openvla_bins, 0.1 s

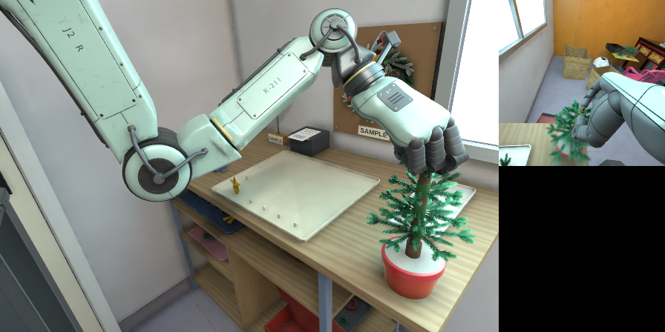R 293 0 493, 46 73 50, 33 39 -86, 10, tips 22 35 128, 24 73 131, 8 53 80, -13 50 71. Camera 521, -12 -89 -44

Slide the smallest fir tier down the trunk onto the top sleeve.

128 128 128 128 128 128 45 128 128 128 128 128 128 128 127 130 128 128 130
